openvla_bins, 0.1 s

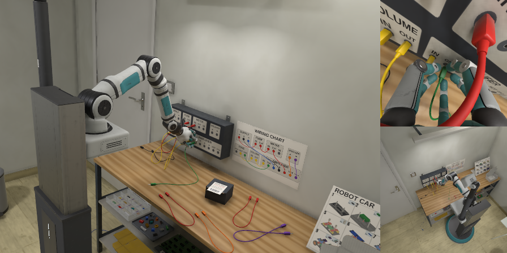R 15 99 1962, 52 45 72, 46 56 -69, 29, tips 0 -22 146, 21 -7 146, 13 19 147, -13 19 147, -21 -7 146. Base. Camera 1688, 9 -94 -34

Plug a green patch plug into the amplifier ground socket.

128 129 128 137 131 119 46 128 128 128 128 128 128 128 128 128 128 128 128 128 128 128 128 128 128
